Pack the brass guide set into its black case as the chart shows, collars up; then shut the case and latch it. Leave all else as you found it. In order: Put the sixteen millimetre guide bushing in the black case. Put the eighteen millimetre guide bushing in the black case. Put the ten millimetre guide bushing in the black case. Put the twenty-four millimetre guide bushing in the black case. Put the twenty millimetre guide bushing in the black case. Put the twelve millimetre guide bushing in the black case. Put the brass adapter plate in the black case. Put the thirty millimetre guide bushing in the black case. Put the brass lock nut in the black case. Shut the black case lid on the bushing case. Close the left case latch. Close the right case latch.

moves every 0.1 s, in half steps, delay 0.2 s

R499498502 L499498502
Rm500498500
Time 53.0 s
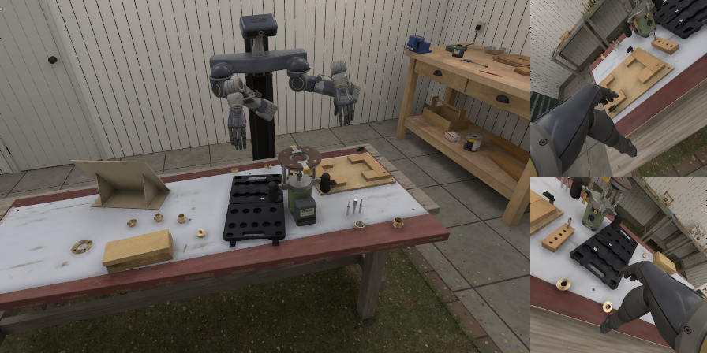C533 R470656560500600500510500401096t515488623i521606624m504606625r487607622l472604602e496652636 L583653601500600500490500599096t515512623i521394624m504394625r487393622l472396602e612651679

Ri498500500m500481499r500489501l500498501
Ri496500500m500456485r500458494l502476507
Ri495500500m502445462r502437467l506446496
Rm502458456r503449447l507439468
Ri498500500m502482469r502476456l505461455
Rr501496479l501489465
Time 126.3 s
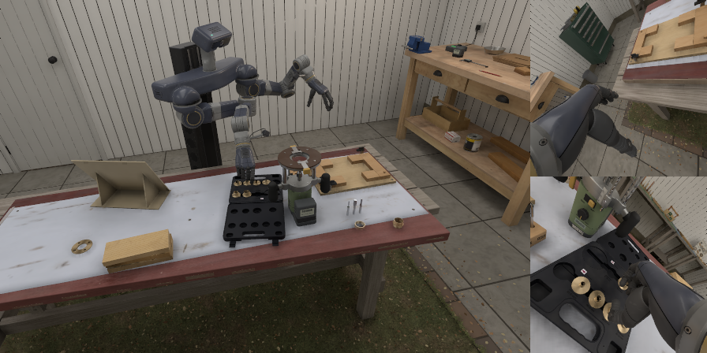C533 R477681515497600493517493402018t517524607i517569607m506544569r490542560l478540555e472641623 L564653642500600500418500557096t515512623i521394624m504394625r487393622l472396602e524651715

R400500411500540497500r500500502e544498386
R399500412500540497500r500500502l501500501e535498381
R399500412498540499500m500500501e523498377
R399500412500540500500e511498370
R399500412501540498500r500500501l500500501e499502368
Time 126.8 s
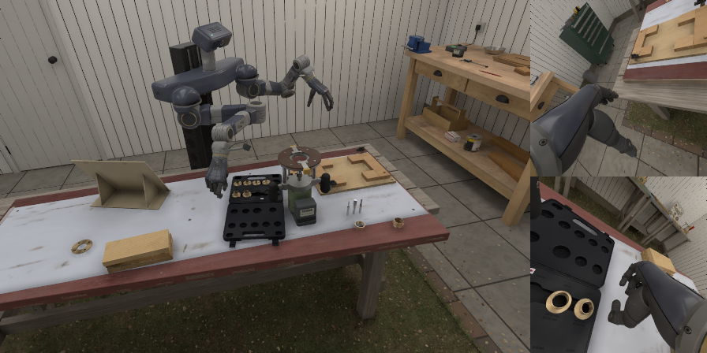C533 R450681492497600495479494402018t516524607i517570607m506543573r490541565l479539559e485638594 L564653642500600500418500557096t515512623i521394624m504394625r487393622l472396602e524651715

R395498414500540497500e488500372
R391500419498540499500e476500377
R386498431498540499500
R379498443498540499500
R373500456498538499500e448506399
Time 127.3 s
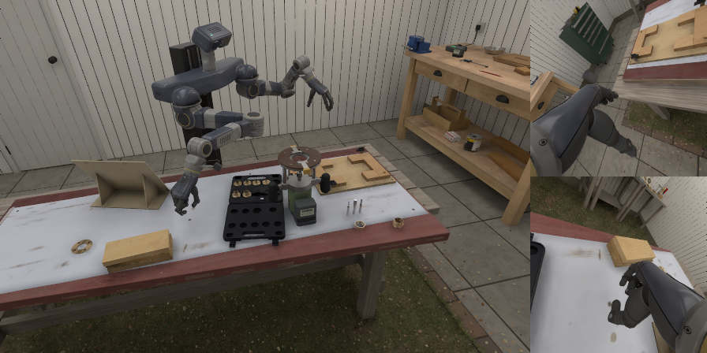C533 R422681469497600497445496417018t516524607i517570607m506543574r490541566l479539560e483637559 L564653642500600500418500557096t515512623i521394624m504394625r487393622l472396602e524651715

R370500464500538497500e439498401
R370498466501540498500e432502409
R370498466500540500500e423504414
R370500469498538499500
R370498469498538499500
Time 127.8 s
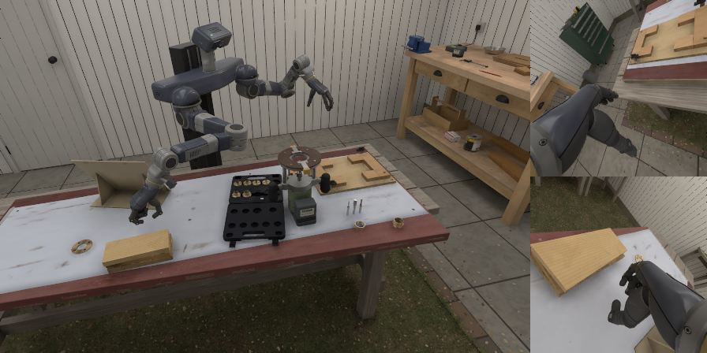C533 R388681457498600499418497443018t516524607i517570607m506543574r490541566l479539560e467637530 L564653642500600500418500557096t515512623i521394624m504394625r487393622l472396602e524651715

R370498469500540500500
R372500468500540500500e382502440
R383504472500540497500e383498454
R402506477498536499500e391498466
R430518484498522499500
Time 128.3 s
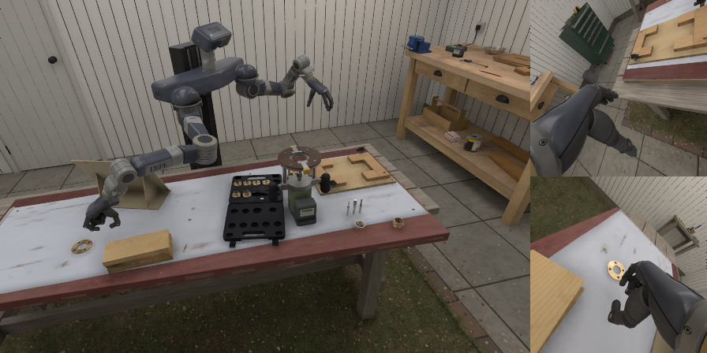C533 R350681448499600500402499480018t516524607i517570607m506543574r490541566l479539560e433638508 L563653641500600500418500557096t515512623i521394624m504394625r487393622l472396602e524651715

R456526487
R478522495
R494506501499500502500
hold
R502498501
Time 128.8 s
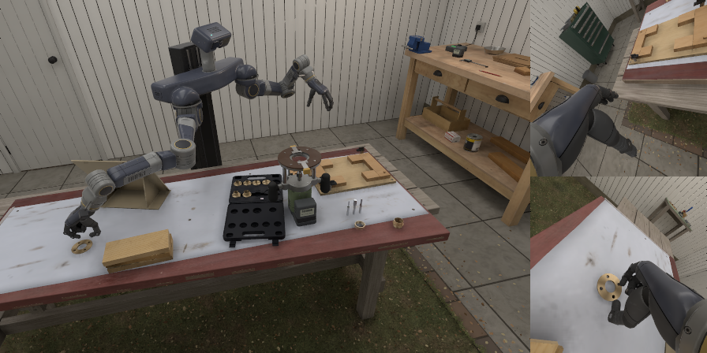C533 R339686445500600500401500490018t516524607i517570607m506543574r490541566l479539560e420640505 L563653641500600500418500557096t515512623i521394624m504394625r487393622l472396602e524651715

R500502500t501504500i500496500
R501516496t501503499i500498499l500500499
R502532491t501503500i500497500l501500500
R502538491t500501499i500498499
R502534494t500504498i501495498m500500497r500500497l500500498
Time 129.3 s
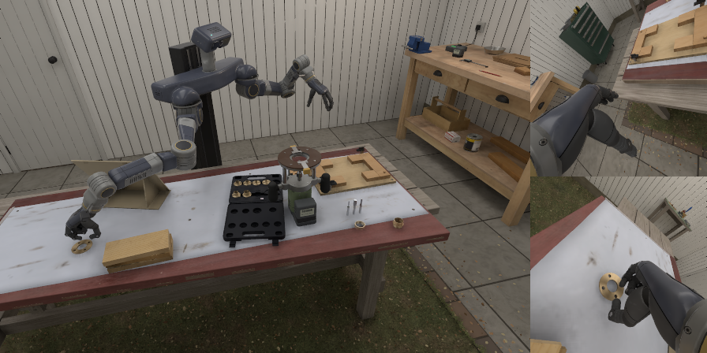C533 R340688444499600500400499490014t517527606i517567607m506543574r490541566l479539559e420641505 L563653642500600500418500557096t515512623i521394624m504394625r487393622l472396602e524651715

R501526498t500499500i500499500m500501500r500499500l499500500
R500518503t500503500i500496500m500500499r500500499l500500499
R499510502t500499502i499502502m500500502r500500502l500500501
Rt500499501r500500501
Ri499503501
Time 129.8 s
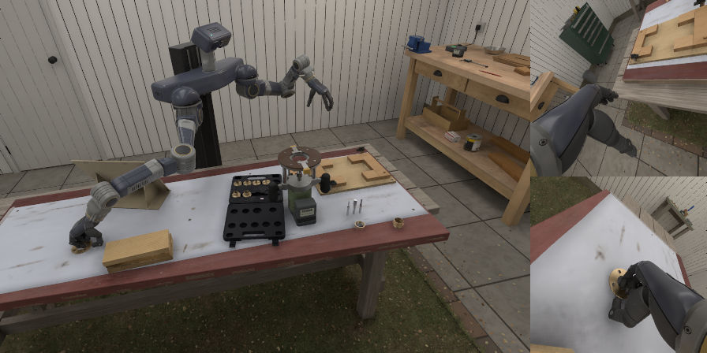C533 R340696443499600500401499490010t517529605i518563607m506544573r490540565l478539559e418645506 L563653642500600500418500557096t515512623i521394624m504394625r487393622l472396602e524651715

Ri499503501
Rt500503501i500497501
hold
R500504503t500504501i500496501
Rt500503500i500495500
Rt501500500i500499500
Rt501502498i501497498m500500499r500500499l501500499
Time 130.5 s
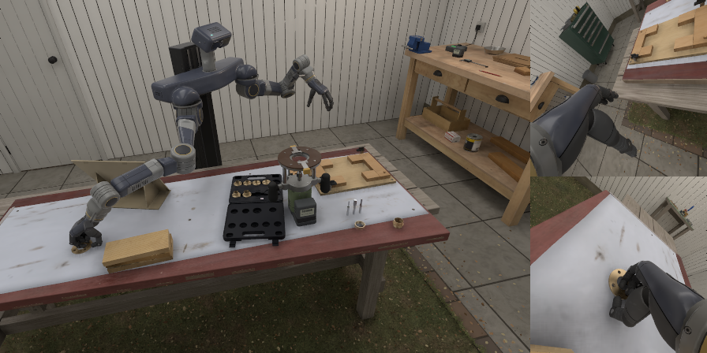C533 R340696443499600500401499490006t517532607i518561608m507543574r490540566l478539559e418645506 L563653642500600500418500557096t515512623i521394624m504394625r487393622l472396602e524651715

Rt501505497i501494497m500500497r500500497l501500497
Rt501508496i502492496
Ri501493497m500500497r500500497
Rt500508497i501492497m500500497r500500497l501500498
Rm500500497r500500497l501501498
Rm500500497r500500497l500501498
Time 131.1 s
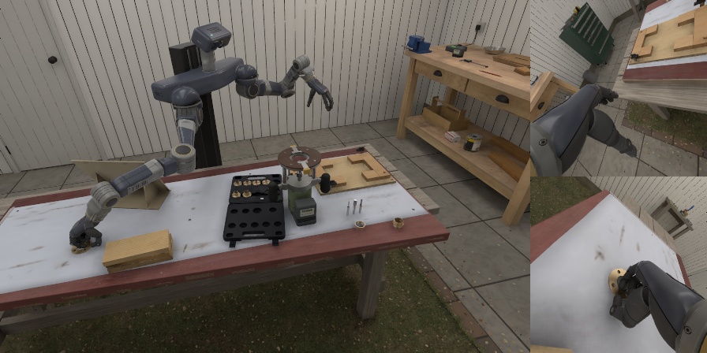C533 R340696443499600500400499490004t518533605i519560606m507543571r490540563l479539557e418646506 L563653642500600500418500557096t515512623i521394624m504394625r487393622l472396602e524651715

Rm500500497r500500497l500500498
R499500502m500500497l500500498
R499480502m500500497r500501498l500501498
R503456503e510472498
R528432513500498500500i502491496m500501498r499501498l500501499e543462501
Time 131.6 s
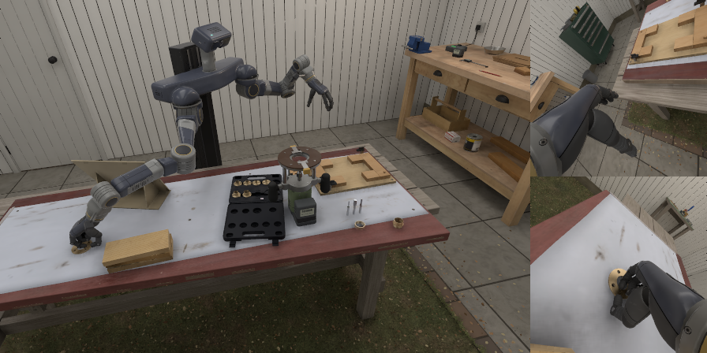C533 R340696443499600500401499490004t517534605i518560607m507544566r491540559l479540553e418645506 L563653642500600500418500557096t515512623i521394624m504394625r487393622l472396602e524651715

R560426528500496500500
R588446538500480497500
R601474544502464494500m500501499r500502499l500501499
R612492550504462495500e617484549
R619496553503466497500t501503499i500495497
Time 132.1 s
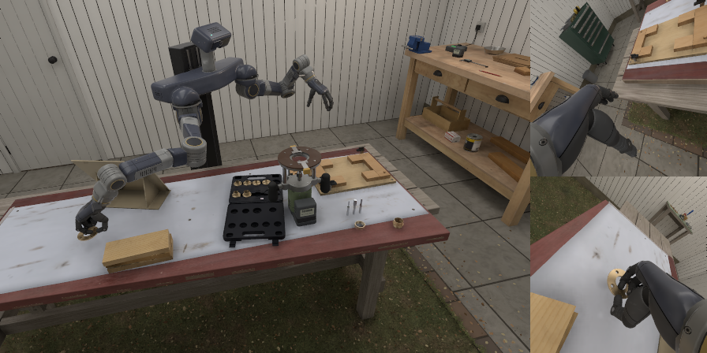C533 R352682448500600499401500483004t517534605i519560608m507544564r490541557l478541552e433638508 L563653641500600500418500557096t515512623i521394624m504394625r487393622l472396602e524651715

R624498557502466494500t501501500i500497498m500499502r500500502l501499502
R624496557502466494500m500499504r500499503e598490580
R624496554504468495500m500499504r500499503l501498503e588484585
R625498553504468495500t501502499i501495498l500499502e581490594
R624498554502468494500t501505498i501493497e570494598
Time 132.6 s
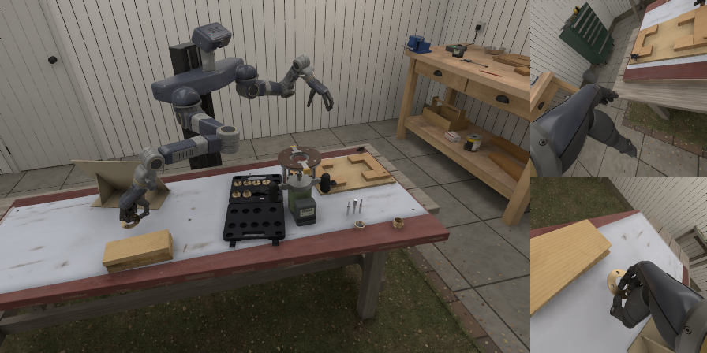C533 R385680462504600502413505451005t518533606i518561608m507544565r490542558l479541553e463635525 L564653642500600500418500557096t515512623i521394624m504394625r487393622l472396602e524651715

R624496554502468494500e562488605
R624500554502468494500t500507497i501492496m500500499l500500499e552492610
R625496553502466494500e541492611
R623496551502466494500t501508497i502491495m500500498r500501498l500501498e531496611
R623498551504468495500e521498607
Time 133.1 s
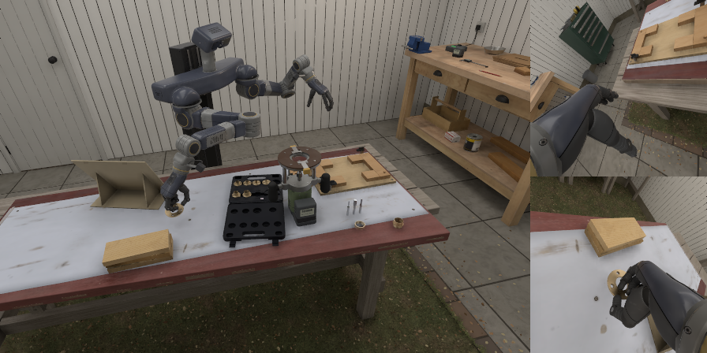C533 R419680476507600505432509427004t518533606i518560608m507544567r490541559l478540554e481633553 L564654642500600500418500557096t515512623i521394624m504394625r487393622l472396602e524651715

R623498551504468495500t501509496i502490495m500501498e512496603
R625496553502466494500e503498598
R623496551502468494500t501510495i502490494m500501498r499501498l500501499e498498594
R623498551502468494500e491496583
R623498551502466494500e489496574
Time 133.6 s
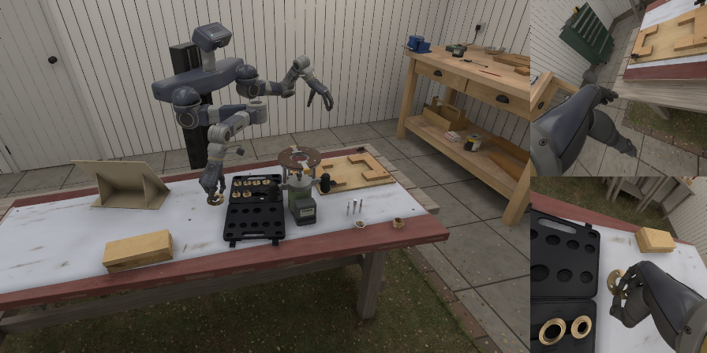C533 R457679492509599510461513409005t518533607i518559608m507545564r490542558l478541552e486632587 L564653642500600500418500557096t515512623i521394624m504394625r487393622l472396602e524651715

R622498550502466494500e486498561
R613498545502464494500e489498548
R598500541502466494500e491496534
R577506532501478496500e493500525
R556510523
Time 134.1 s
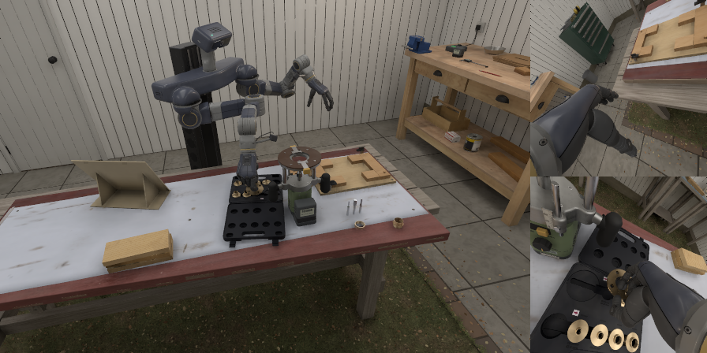C533 R490679506509598515493516402005t518533607i519559608m507545563r489543556l478542551e483631602 L564653642500600500418500557096t515512623i521394624m504394625r487393622l472396602e524651715

R528508513
R507502504
hold
hold
hold
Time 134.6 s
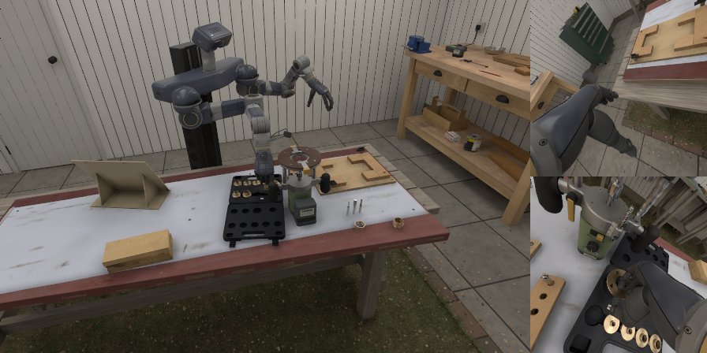C533 R501681511509598516499516401005t518533607i519559608m507545563r489543556l478542551e482632605 L564653642500600500418500557096t515512623i521394624m504394625r487393622l472396602e524651715

hold
R496498499
hold
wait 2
R495516496505502491500
R495532493510502485500
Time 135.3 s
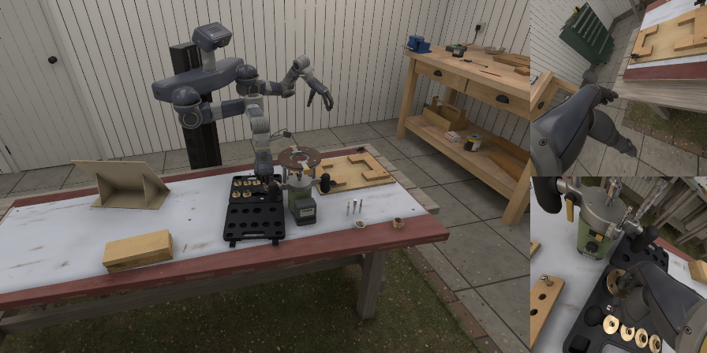C533 R501681510509598516499516401005t518533607i519559608m507545563r489543556l478542551e482632605 L564653642500600500418500557096t515512623i521394624m504394625r487393622l472396602e524651715

R495530496
R497518497503502497500
R498510499
R498504496
R498502493
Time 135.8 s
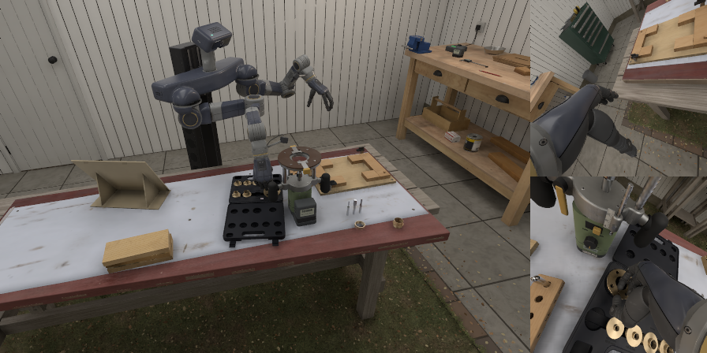C533 R501687510516597520499521402005t518533607i519559608m507545563r489543556l478542551e483633602 L564653642500600500418500557096t515512623i521394624m504394625r487393622l472396602e524651715

R498502493497498500500
R498504496490498500500
R500506500486500499500
R496506502486500499500
R492504501488498498500e492512519
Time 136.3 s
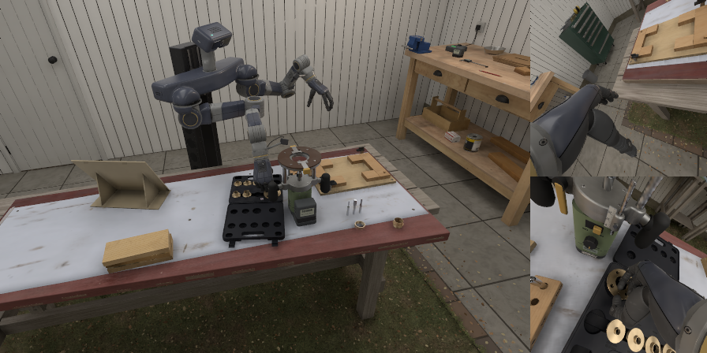C533 R501689508516597516500516401005t518533607i519559608m507545563r489543556l478542551e483635602 L564653642500600500418500557096t515512623i521394624m504394625r487393622l472396602e524651715

R493504499490498500500
R498502499492500501500
R500502500494500501500
hold
hold
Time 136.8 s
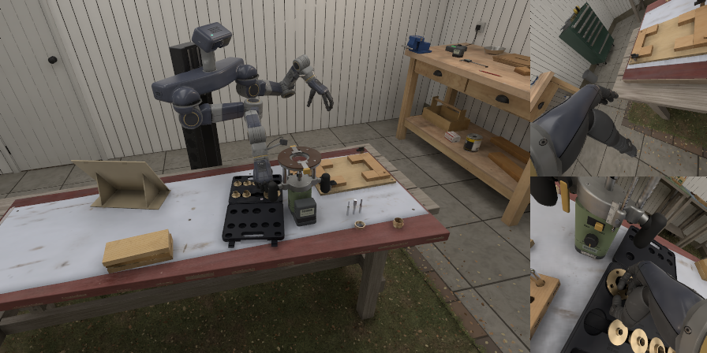C533 R500690508516598507500507400005t518533607i519559608m507545563r489543556l478542551e480639608 L564653642500600500418500557096t515512623i521394624m504394625r487393622l472396602e524651715

Rt500505498i500495497
R497498500t500500501i500499500
Rt500498500i500501500
R497494500t500496501i500503500
R493476502t500496500i500504499
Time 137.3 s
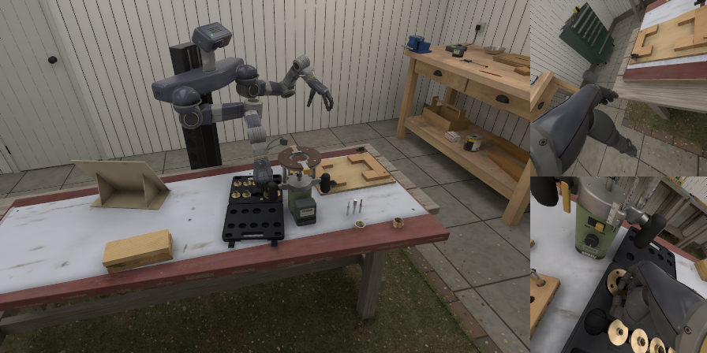C533 R500690508516598506500506400005t518532607i519560609m507545563r489543556l478542551e480640608 L564653642500600500418500557096t515512623i521394624m504394625r487393622l472396602e524651715

R488456508t500495500i500506500m500499503r500499502l500500501
R479432526498496506500t500498499i499505500m500499507r500500504l501497503e491464526
R469412547496492512500i499503500m500498507r500499505l501498503
R463406565493490515500m500499507r500499503l501498505
R462412572492490516500t499500500r501497504
